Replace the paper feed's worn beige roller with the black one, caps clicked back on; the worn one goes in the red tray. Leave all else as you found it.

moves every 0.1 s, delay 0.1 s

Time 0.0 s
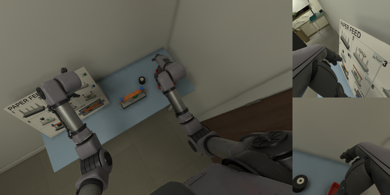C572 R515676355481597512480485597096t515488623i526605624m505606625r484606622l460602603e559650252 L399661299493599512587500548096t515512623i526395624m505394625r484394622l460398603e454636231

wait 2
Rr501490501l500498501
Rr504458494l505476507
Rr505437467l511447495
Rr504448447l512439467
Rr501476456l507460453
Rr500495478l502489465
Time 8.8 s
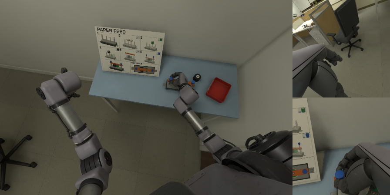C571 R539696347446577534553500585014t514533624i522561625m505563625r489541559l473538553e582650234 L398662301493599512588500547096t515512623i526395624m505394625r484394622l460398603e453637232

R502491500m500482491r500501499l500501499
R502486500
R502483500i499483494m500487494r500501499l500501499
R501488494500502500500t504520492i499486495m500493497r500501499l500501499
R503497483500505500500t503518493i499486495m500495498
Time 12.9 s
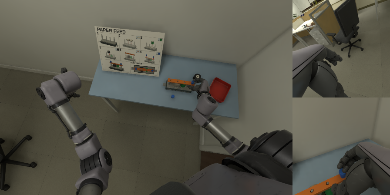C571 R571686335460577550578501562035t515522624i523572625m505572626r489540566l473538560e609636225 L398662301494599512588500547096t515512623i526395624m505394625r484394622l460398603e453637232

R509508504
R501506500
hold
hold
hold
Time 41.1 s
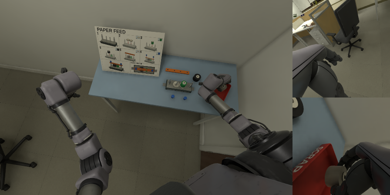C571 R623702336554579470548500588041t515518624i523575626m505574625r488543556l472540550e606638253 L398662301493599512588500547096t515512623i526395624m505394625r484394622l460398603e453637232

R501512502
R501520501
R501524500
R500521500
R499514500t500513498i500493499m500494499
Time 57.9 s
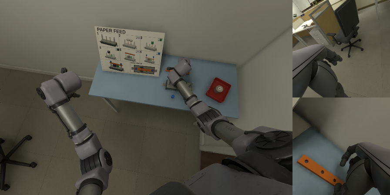C571 R558709373511599500524497597023t516520608i523572610m505543574r489540566l473538559e568646271 L398662301493599512588500547096t515512623i526395624m505394625r484394622l460398603e453637232

R502518504500508508500m500500501
R501515502500506506500t500499501m500500501r500500501l500500501
R501512500501503503500i500501500
R501507499
R500502500500500501500
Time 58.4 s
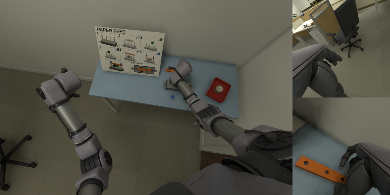C571 R559717374500600500534500594022t516521609i523572610m505543575r489540566l473538560e567645274 L398662301493599512588500547096t515512623i526395624m505394625r484394622l460398603e453637232

hold
hold
R499505501
R499510501
R499512502
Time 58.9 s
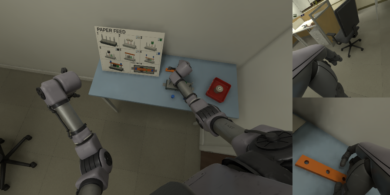C571 R558718374500600500534500594022t516521609i523572610m505543575r489540566l473538560e566645275 L398662301493599512588500547096t515512623i526395624m505394625r484394622l460398603e453637232

R500512501
R500509500
R500506500
hold
hold
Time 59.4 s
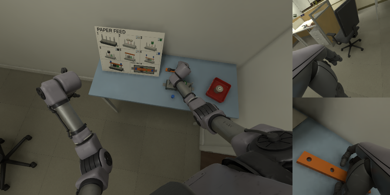C571 R558723375500600500534500594022t515521608i523572609m505543575r489540566l473538560e564644277 L398662301493599512588500547096t515512623i526395624m505394625r484394622l460398603e453637232

hold
Rt500502500i500499500
Rt500505500i499496500
R500501499
Ri500496500
Ri500496500
R500502499i500496500
Rt500501500i500496500
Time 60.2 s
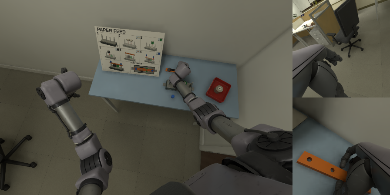C571 R558723375500600500534500594014t515526608i523567609m505543575r489540566l473538560e564644277 L398662301493599512588500547096t515512623i526395624m505394625r484394622l460398603e453637232

R501501499t500502501i500496501
Rt500503501i500496501
Rt500502501i500501501
Rt500502499i500498499m500500499r500500499l500500499
Rt501505498i500495497m500500497r500500497l500500497
Rt501507497i500492496
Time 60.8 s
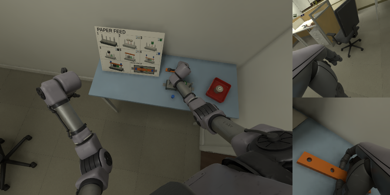C571 R558723375500600500534500594011t515527608i522563610m505543575r489540566l473538560e564644277 L398662301493599512588500547096t515512623i526395624m505394625r484394622l460398603e453637232

Rm500500497r500500497
Rt501508498i500492497m500500497r500500497l500500498
Rm500500497r500500497l500500498
Rm500500497r500500497l500500498
R500500499m500500497r500500497l500500498
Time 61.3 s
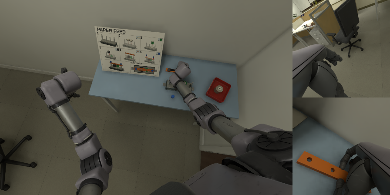C571 R558723375500600500534500594009t515528608i522562609m505544570r489540561l473538556e564644277 L398662301493599512588500547096t515512623i526395624m505394625r484394622l460398603e453637232

R500496500
R500489499m500500497r500501497l500501498
R500478498
R500470494m500500497l500501498
R499464484500501500500m500501498r500501499
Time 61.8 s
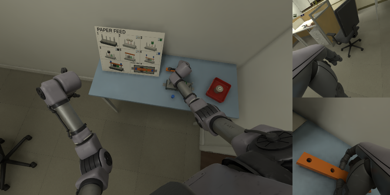C571 R558718374500600500534500594009t515528608i522562609m505544565r488541557l473538553e566645275 L398662301493599512588500547096t515512623i526395624m505394625r484394622l460398603e453637232

R499460474
R500463464m500501499r500502499l500501499
R500469459
R499475457499501500500
R499482459
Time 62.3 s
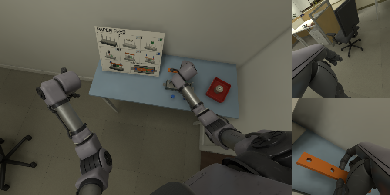C571 R558699359500600501535499594010t515528608i522562609m505545563r488543556l472539551e577649258 L398662301494599512588500547096t515512623i526395624m505394625r484394622l460398603e452637232

R500492467
R500501477
R499507489
R499509497
R500507500
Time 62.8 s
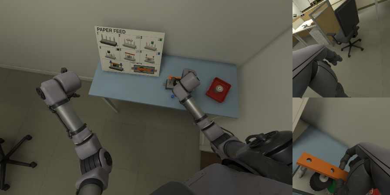C571 R558695344500600500536500593010t515528608i522562609m505545563r488543556l472540551e581650245 L398662301493599512588500547096t515512623i526395624m505394625r484394622l460398603e452637232

hold
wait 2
R500500500
R500502500
R500503500501500500500
R499504500
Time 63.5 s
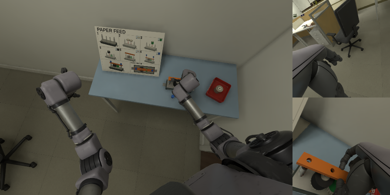C571 R558697344500600500536500593010t515528608i522562609m505545563r488543556l472540551e580650245 L398662301493599512588500547096t515512623i526395624m505394625r484394622l460398603e453637232

R499504500
R500504501
hold
R500501500
hold
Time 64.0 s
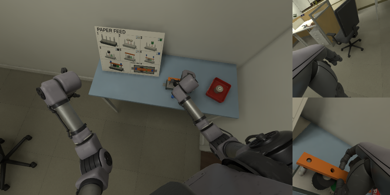C571 R557699344500600501536499593010t515528608i522562609m505545563r488543556l472540551e580650245 L398662301493599512588500547096t515512623i526395624m505394625r484394622l460398603e453637232

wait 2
R501504500
R501507500
R500509500
R500508500
hold
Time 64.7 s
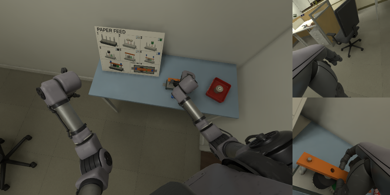C571 R558702344500600501536499593010t515528608i522562609m505545563r488543556l472540551e579650245 L398662301493599512588500547096t515512623i526395624m505394625r484394622l460398603e453637232

hold
hold
R500501500t501504499i500496498
Rt500499500i500499500
Ri500501500
hold
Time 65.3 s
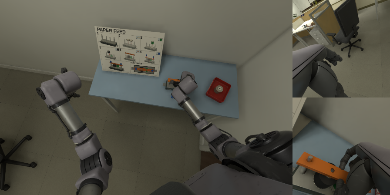C571 R558703344500600501536499593011t515527608i522562609m505545563r488543556l472540551e579650245 L398662301493599512588500547096t515512623i526395624m505394625r484394622l460398603e453637232

Rt500499500i500501500
Rt500498500i500502500
Rt500494501i500506500m500500501
Rt501491500i501510500m500499505r500498505l500499504
Rt501494500i501509500m500500506r500497506
Rt500498500m500500506r500498507l500499505
Rm500500506r500499506l500499504
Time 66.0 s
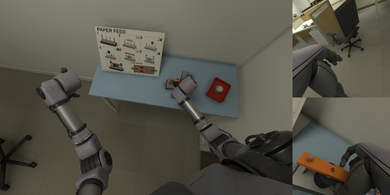C571 R558703344500600501536499593024t516519608i523572610m505544567r488541560l473539554e579650245 L398662301493599512588500547096t515512623i526395624m505394625r484394622l460398603e453637232

Rt500501500m500499505l500499504
hold
Rr500500501
Rm500500501
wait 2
R500494500
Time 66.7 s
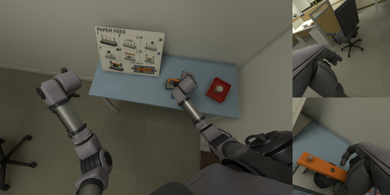C571 R558703344500600501536499593024t515519608i523574610m505543574r489540566l473538559e579650245 L398662301493599512588500547096t515512623i526395624m505394625r484394622l460398603e453637232

R500488499500501501500
R498483495502503504500
R497482490505506507500
R495485486506508508500
R495490485506508508500
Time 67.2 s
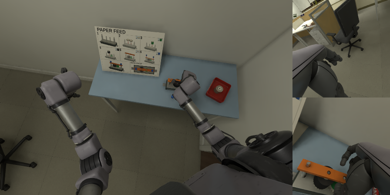C571 R556696341493600506542498591024t515519608i523574610m505544574r489540566l473538559e581650242 L398662301493599512588500547096t515512623i526395624m505394625r484394622l460398603e453637232

R496494489505506507500
R497497493503503504500
R499499497501501502500
hold
hold
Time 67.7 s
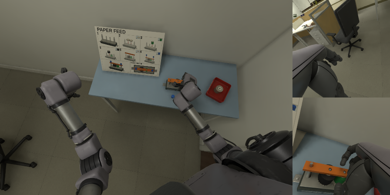C571 R554693337485598513549496587024t515519608i523574610m505544574r489540566l473538559e582649234 L398662301493599512588500547096t515512623i526395624m505394625r484394622l460398603e453637232

hold
Rt500498503i500503505m500500504
Rt500491512i501513514m500505523
Rt499478515i502524515m500528544
Rt500474511i502524509m500552544
Rt500478503i502517501m500555527
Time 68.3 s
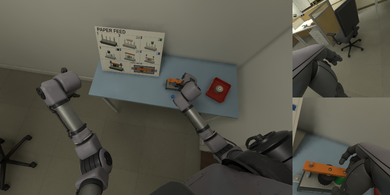C571 R554693337485598513549496587043t515510620i524588623m505548598r489540566l473538559e582649234 L398662301493599512588500547096t515512623i526395624m505394625r484394622l460398603e453637232

Rm500538508
Rt500495499m500518500
hold
hold
hold
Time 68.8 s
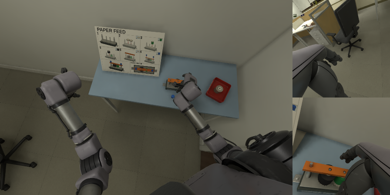C571 R554693337485598513549496587096t515488623i526604625m505606625r489540566l473538559e582649234 L398662301493599512588500547096t515512623i526395624m505394625r484394622l460398603e453637232

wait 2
R499498499501501501500t500506501i500499500m500498500
R499496497502503502500t500510501i500495500m500495500
R497498492503504504500t500512501i499493500m500491500
R496500488504505506500t500512500i499491499m500490500
R495502486504506507500t500511500i499491499m500489500
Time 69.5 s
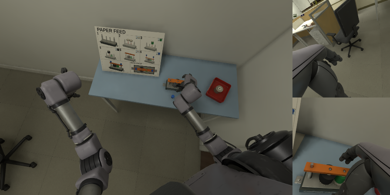C571 R553692335482597517553495585084t515499624i525597626m505600625r489540566l473538559e582649232 L398662301493599512588500547096t515512623i526395624m505394625r484394622l460398603e453637232

R495505487504506507500t500511500i499490500m500489500
R495507488505506507500t500511500i499490500m500489500
R495508487505506506500t500512500i499489500m500489500
R495509487505506506500t500511500i499489500m500489500
R496510489505506507500t500503500i499490500m500489500
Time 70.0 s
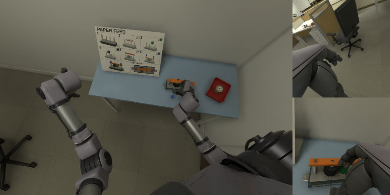C571 R550695329473592528562495578051t515516624i524581625m505583625r489540566l473538559e579648222 L398662301493599512588500547096t515512623i526395624m505394625r484394622l460398603e453637232

R496511490505505507500t500502500i500495500m500495500
R496511490505505507500t500502500i500496500m500495500
R496512490504506507500m500497500
R497512490504506507500t500501500i500499500m500499500
R498512493505506506500t500506499i500496499m500496499r500500499l500500499
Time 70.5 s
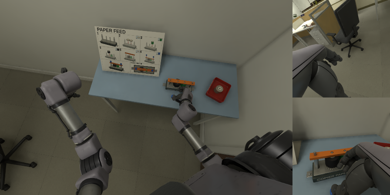C571 R548701324465585539571497570037t515521624i523572625m505573625r489540566l473538559e577647214 L398662301493599512588500547096t515512623i526395624m505394625r484394622l460398603e453637232

R498514494505506506500t500499500i500501500m500500501r500500501l500500501
R499514495505506507500t500504500i500498500m500498500r500500499l500500499
R499514496504505506500t500498501i500502501m500501501r500500501l500500501
R500512497503503504500
R500510499501502503500i500501500
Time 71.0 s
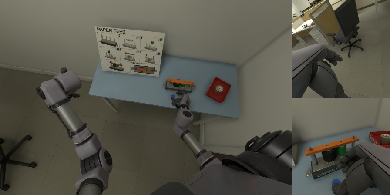C571 R547708321461578550578499562034t515523624i523571625m505572625r489540566l473538559e577646212 L398662301493599512588500547096t515512623i526395624m505394625r484394622l460398603e453637232

R500506500
R500502500
hold
hold
R499503501
R498506503
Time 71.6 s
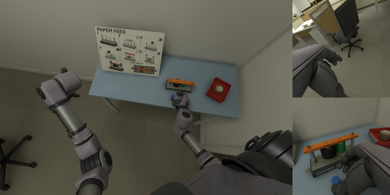C571 R547710321460577550579500562035t515522625i523572625m505572626r489540566l473538560e577646213 L398662301493599512588500547096t515512623i526395624m505394625r484394622l460398603e453637232

R496511506
R496514507
R497513504
R499509501
R500505500
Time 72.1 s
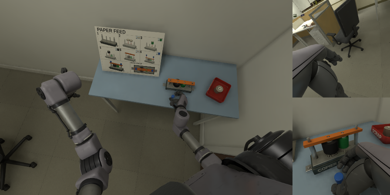C571 R545716324460577550579500562035t515522625i523572625m505572626r489540566l473538560e575648217 L398662301493599512588500547096t515512623i526395624m505394625r484394622l460398603e453637232

hold
hold
Rt500503499i500499500m500497499
Rt500506499i500496500m500494499
Rt500506500m500494500
Ri500496500m500495500
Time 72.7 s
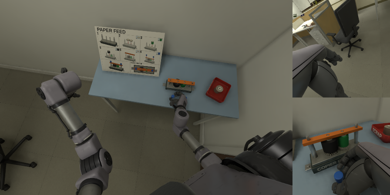C571 R545717324460577550579500562028t515525624i523570625m505568625r489540566l473538560e575648217 L398662301493599512588500547096t515512623i526395624m505394625r484394622l460398603e453637232

Rt500503500i500496500m500496500
Rt500504500i500496500m500495500
Rt500504500i500496500m500495500
Rt500504500i500496500m500495500
Rt500499500i500495500m500495500
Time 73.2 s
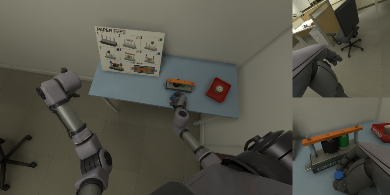C571 R545717324460577550579500562017t515531625i522564625m505561625r489540566l473538560e575648217 L398662301493599512588500547096t515512623i526395624m505394625r484394622l460398603e453637232

Rt500503499i500499499m500499499
Rt501512496i500496498m500496497r500500498l500500498
Rt502522493i500494497m500494496r500500497
Rt502522492i499491497m500491496l500500497
Rt502520493i499490497r500500497
